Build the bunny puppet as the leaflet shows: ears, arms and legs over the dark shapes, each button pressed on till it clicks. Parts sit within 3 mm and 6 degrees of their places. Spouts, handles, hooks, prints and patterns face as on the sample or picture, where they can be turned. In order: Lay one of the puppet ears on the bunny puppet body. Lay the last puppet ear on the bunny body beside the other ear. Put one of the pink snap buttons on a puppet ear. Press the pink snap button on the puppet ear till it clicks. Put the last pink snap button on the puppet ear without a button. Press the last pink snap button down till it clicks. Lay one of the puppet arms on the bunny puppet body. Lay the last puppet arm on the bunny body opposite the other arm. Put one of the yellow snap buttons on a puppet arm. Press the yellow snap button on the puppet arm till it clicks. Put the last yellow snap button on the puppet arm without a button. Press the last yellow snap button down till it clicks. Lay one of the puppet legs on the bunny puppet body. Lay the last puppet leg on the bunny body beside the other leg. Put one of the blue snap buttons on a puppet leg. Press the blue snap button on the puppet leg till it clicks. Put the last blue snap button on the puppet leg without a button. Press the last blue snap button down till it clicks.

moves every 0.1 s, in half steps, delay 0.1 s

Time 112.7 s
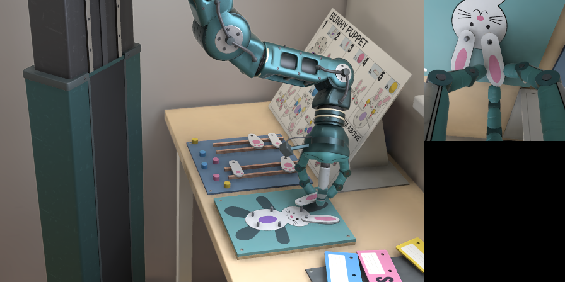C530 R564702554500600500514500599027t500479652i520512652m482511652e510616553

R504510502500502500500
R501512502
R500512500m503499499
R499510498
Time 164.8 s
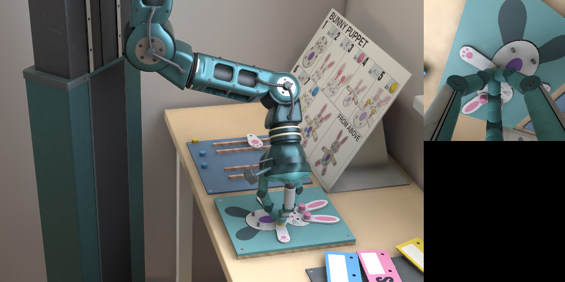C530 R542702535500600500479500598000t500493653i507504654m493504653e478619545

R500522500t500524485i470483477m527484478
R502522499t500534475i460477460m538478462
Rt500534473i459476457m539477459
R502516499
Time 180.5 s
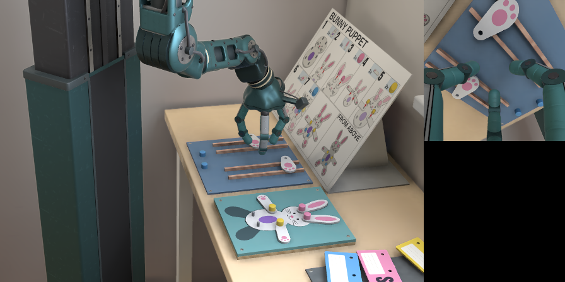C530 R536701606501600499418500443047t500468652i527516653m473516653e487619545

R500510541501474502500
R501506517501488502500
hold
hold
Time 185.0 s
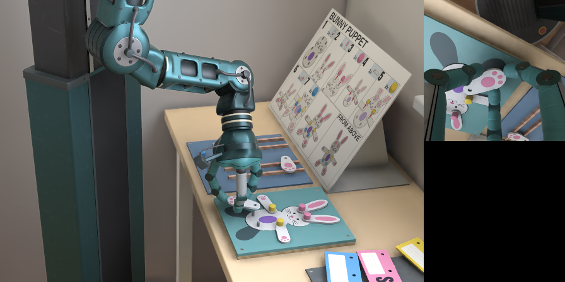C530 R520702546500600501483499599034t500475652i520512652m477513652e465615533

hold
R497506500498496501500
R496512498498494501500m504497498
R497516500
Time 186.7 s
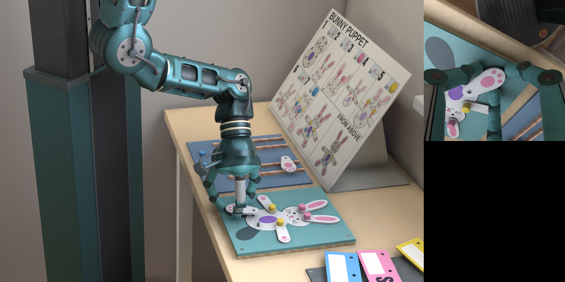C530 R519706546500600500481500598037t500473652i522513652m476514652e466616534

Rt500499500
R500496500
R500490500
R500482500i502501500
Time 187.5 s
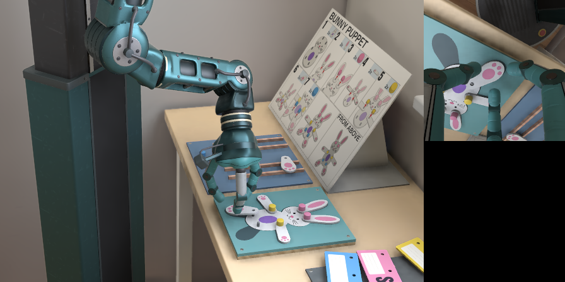C530 R519702546500600500481500598041t500471652i525514652m475515652e465615533

Ri501500500
hold
Rt500502500i498499500m502499500
R502502499502500499500t500504499i495497499m505497499
R504502499503500497500t500501500i499499500m501499500
R503502497504500499500t500499500i501501500m499501500
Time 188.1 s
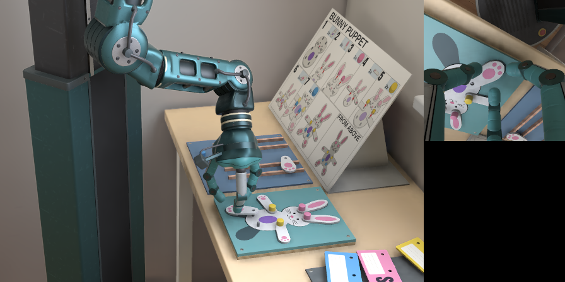C530 R519702546500600501481499598036t500473652i523513652m477513652e465615533

hold
R500502500502500499500i502501501m498501501
hold
R500500500
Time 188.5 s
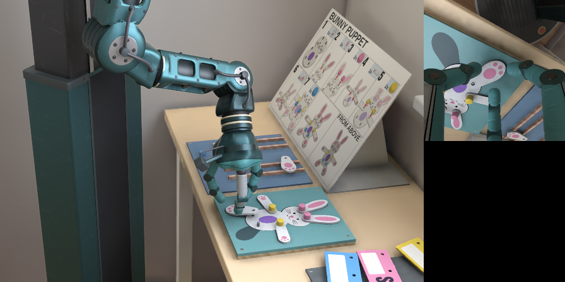C530 R520702546501600502481498598040t500472652i524514652m475514652e464615533

hold
R500504500
R500510500
R503516500
R502516499
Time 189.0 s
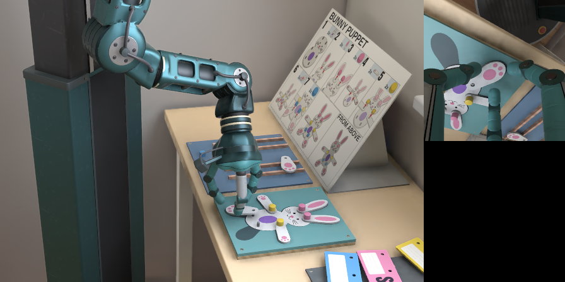C530 R520703546501600503481498598041t500471652i525514653m475515653e464615534

R500512500
R500508500
R500506500
hold
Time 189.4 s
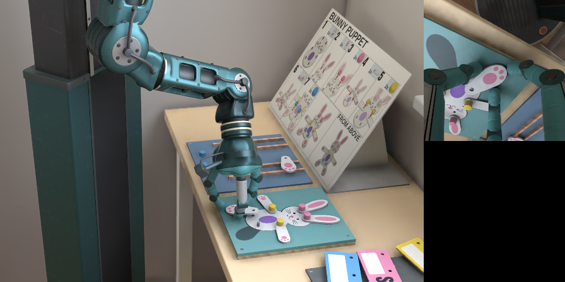C530 R520705546501600502481498598041t500471652i525514653m475514653e465615534

hold
Rt500502500i497499500m503498500
Rt500504500i496497500m505497500
hold
Rt500504500i496497500m504498500
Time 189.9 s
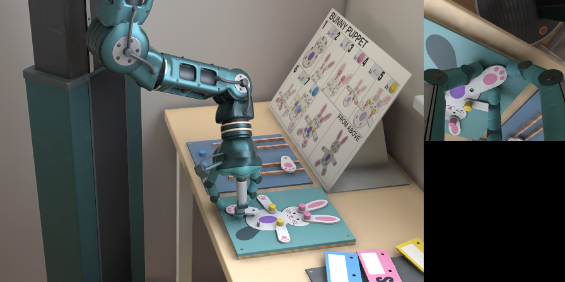C530 R520706546501600502481498598036t500474652i523513653m478513653e465615534

Rt500502499i498499499m504498498
Rt500503499i497498499m505497498
R498498501m505497497
R498486501i498499499
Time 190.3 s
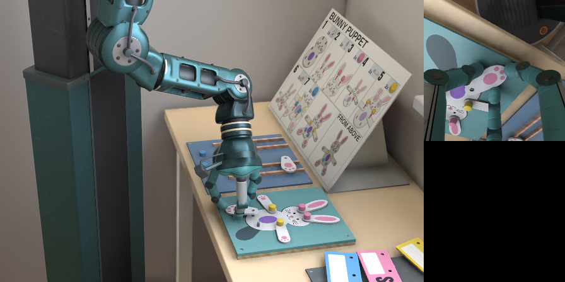C530 R520706546501600502481498598033t500474652i521512652m479512653e465615534

R500474500m504497498
R500478500501500504500
R500490500502500509500i499500499m502498499
R504498502503502516500
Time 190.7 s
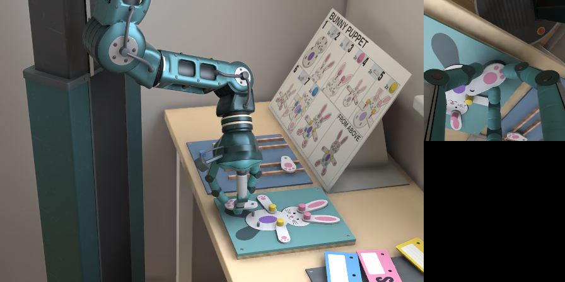C530 R520702546499600503481497598031t500474652i519511651m480512652e464615534

R504500502504504520500
R503500503502504519500
R500500500502502512500
R500500500499500506500
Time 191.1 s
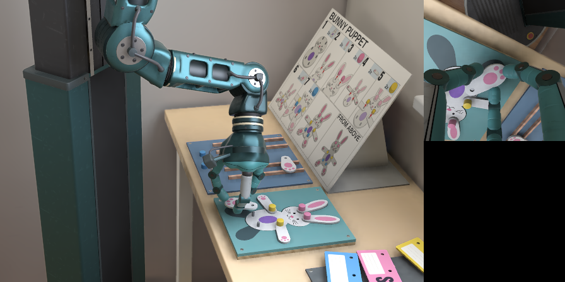C530 R520702546487599505483493598032t500474652i519511651m479512652e468616538

hold
R500500500500500500500
hold
hold
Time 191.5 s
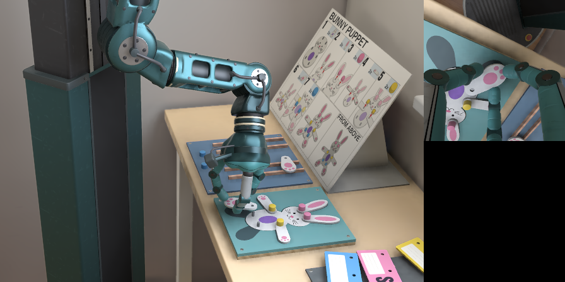C530 R520702546486599505483493598032t500474652i519511651m479512652e469617539

R503502500501502502500
R506504501500504503500i500499500m502497499
R507506499i500499500m502497499
R504508499i500499500m502497499
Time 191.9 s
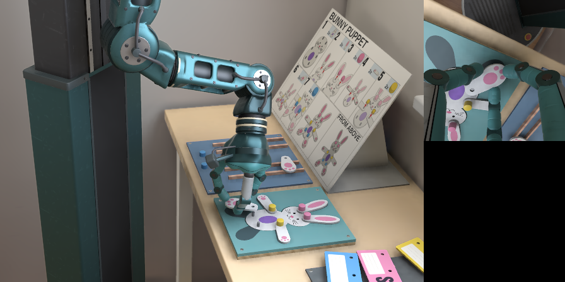C530 R520703546485599505485492599032t500474652i519511651m479512652e470617540

R500510500m502497500
R500512500m502497500
R500510500m502497499
R500508500m503497499
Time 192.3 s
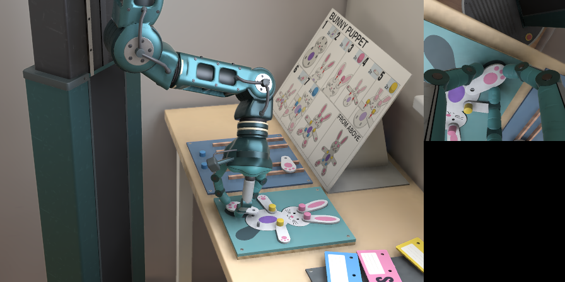C530 R521705546485599505485492599032t500474652i519511651m479512653e471617540

Rm503497499
Rm502497499
Rm502497499
Rm502497499
Rm501498499
Rt500501500m500499500
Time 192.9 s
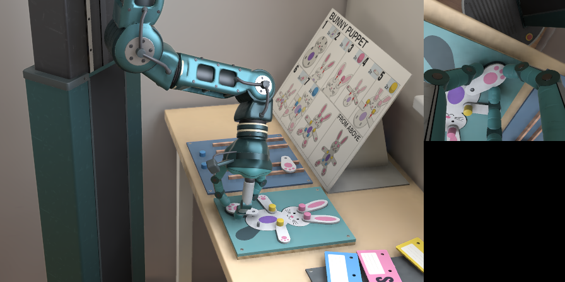C530 R521705546485599505485493599031t500474652i519511651m479512653e471617540

Rt500499500i501500500m499500500
Rt500498500i501501500m499501500
Rt500498500i502501500m498501500
Rt500497500i503502500m497501500
hold
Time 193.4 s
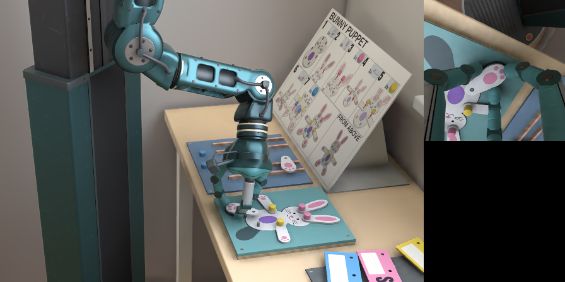C530 R521705546485599505485493599035t500472652i520512651m478513652e471617540

Rt500497500m497501500
hold
R500494500
R500484500501500502500
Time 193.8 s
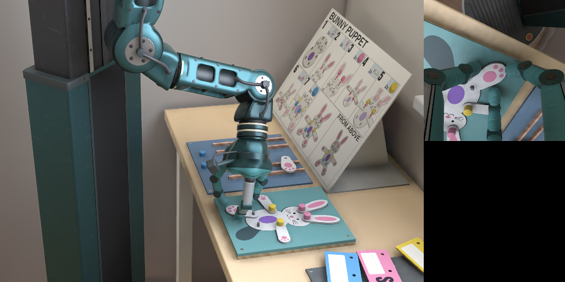C530 R521705546485599505485493599039t500470652i522513651m476514652e471617540

R500478500t500501500i501501500m498501500
R500478500i502501501m499500500
R499486498
Ri502501501
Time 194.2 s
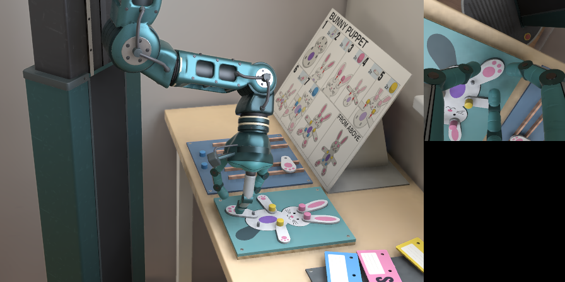C530 R521701546484599506485492599041t500470652i524514652m474515652e470617540

hold
hold
R510496515500500497500i501501500
R521492532499500496500
R537490555498500494500
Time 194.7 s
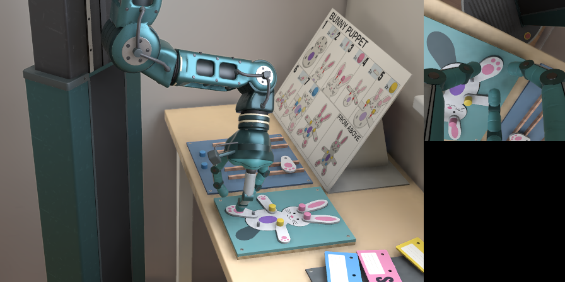C530 R522700548485599506485492599042t500471652i525515652m474515652e470617540

R550494575498498494500
R562498589497498493500
R565500597497498490500
R566498598497498490500
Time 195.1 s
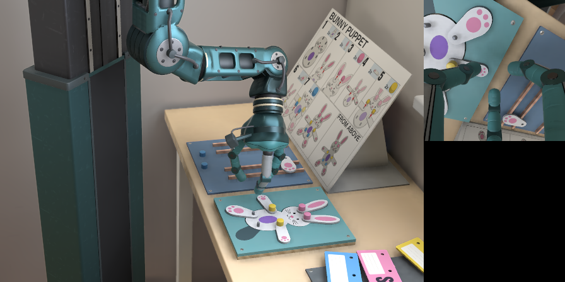C530 R533699563491600503484496599042t500471652i526515652m474515652e482619543

R565500599498498491500
R563508593498500491500
R557516583498500491500
R544518564
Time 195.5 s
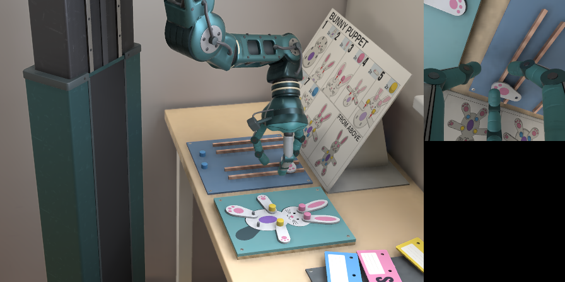C530 R544700581496600501483499599042t500471652i526515652m474515652e498618556

R530514543499498496500
R514508520
hold
R499500498
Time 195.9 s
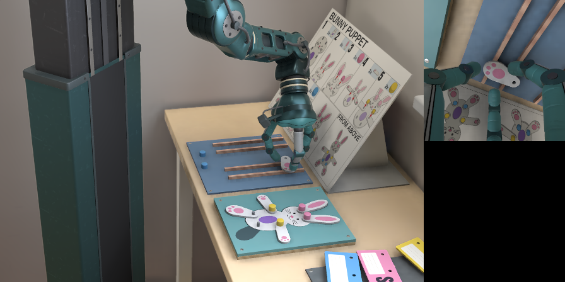C530 R551703591500600499482501598042t500471652i526515652m474515652e507614566

hold
R500502500
R501510502
R503518503
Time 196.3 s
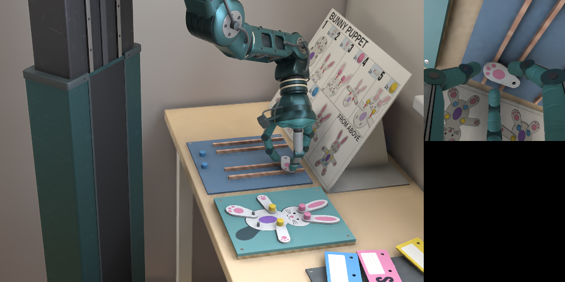C530 R551703591500600500482500598042t500471652i526515652m474515652e507614566

R501520502
R500518500
R500512500
R500508500
